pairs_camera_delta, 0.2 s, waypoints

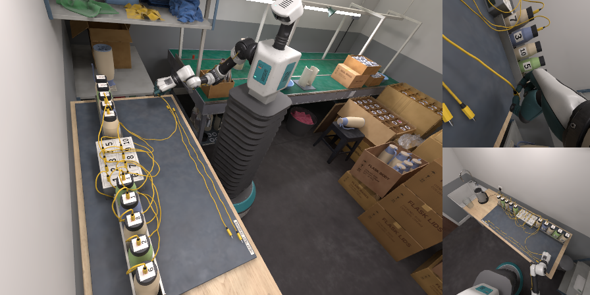R -378 -305 1323, -67 41 62, -54 29 -79, 1, tips 17 36 105, 19 59 107, 7 45 62, -10 43 56, -22 42 51. Base. Camera 870, 21 -70 -68

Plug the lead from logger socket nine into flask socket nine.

position x=-23 y=-16 z=-24 rotation rx=-12.8 ry=+5.4 rz=+3.7 grip=-1 thumb thumb_x=+0 thumb_y=+6 thumb_z=-3 index index_x=+1 index_y=-4 index_z=-2 middle middle_x=+0 middle_y=+0 middle_z=+0 ring ring_x=+0 ring_y=+0 ring_z=+0 little little_x=+1 little_y=+0 little_z=+0 | base forward=+0 left=+0 turn_left=+0.0
